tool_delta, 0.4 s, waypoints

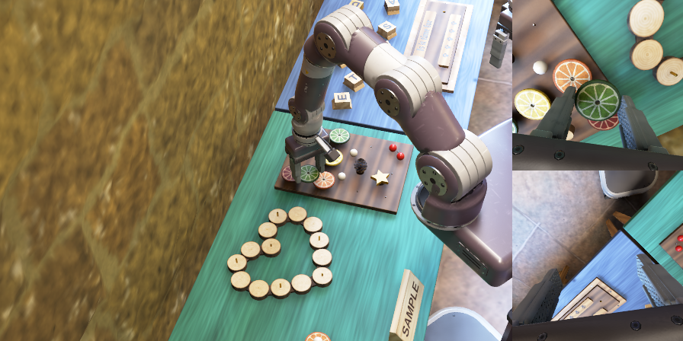R 526 1098 1294, 0 100 0, -83 0 -56, 94. L 38 1296 1125, 0 100 1, -90 0 -44, 55. Base. Camera 1376, -5 75 66, 100 7 0

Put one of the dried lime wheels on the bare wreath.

R500500500500500500500 L626545504500502519497 B500500500
